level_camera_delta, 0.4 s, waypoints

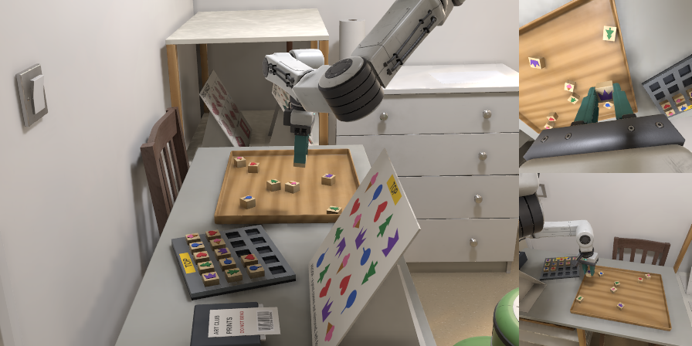R 86 503 1430, -6 100 4, -19 3 -98, 29. Base. Camera 660, -1 36 93, 100 3 0

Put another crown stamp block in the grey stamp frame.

R410504388505475505471 B500500500
